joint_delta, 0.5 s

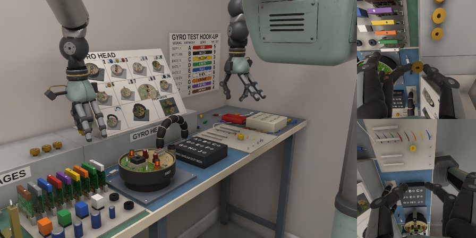R joints 114 66 -129 131 -71 -4 -27, 380 -322 202, 0 0 -100, -100 3 0, 36, tips 0 -28 144, 23 101 130, 0 26 147, -23 101 131. L joints 92 26 -111 77 -70 7 -48, 603 183 158, -1 -2 -100, 99 -16 0, 20, tips 0 22 145, 23 -81 144, 0 -16 146, -23 -80 144. Torso joints 844. Base. Camera -134 651 427, 60 -75 -28, -78 -63 0

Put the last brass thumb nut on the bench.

R501501500501500500501501t500500500i500502498m500500500r500502498 L455443478313525537463485t500493498i500503501m500511496r500501501 B500500500
